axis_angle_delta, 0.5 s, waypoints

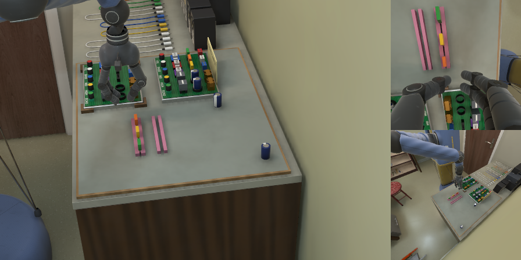R 647 -146 95, -1 0 -100, -100 1 1, 19, tips 0 -22 177, 15 20 178, -15 20 178. Base. Camera 877 -1715 1112, -1 81 -59, 100 0 -3

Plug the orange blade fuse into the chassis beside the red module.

position: 3.3 -3.4 -2.4; rotation: -0.01 -0.05 1.00 9.3; gripper: 1.9; thumb: 0.0 0.0 0.0; index: 0.0 0.0 0.0; middle: 0.0 0.0 0.0
base: 0.0 0.0 0.0
